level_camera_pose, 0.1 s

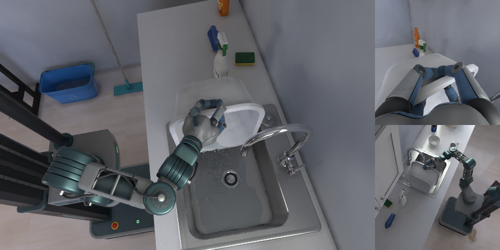R 29 624 370, 44 25 86, 63 60 -49, 3, tips 0 -5 155, 12 0 157, 0 17 156, -16 0 156. Camera 1845, -8 90 44, 100 9 0
R507656343544525586563560451003t500500500i500500500m500500500r500500500

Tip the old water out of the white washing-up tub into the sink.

R507656342543524587563561452000t498521486i476502485m494462470r538501469
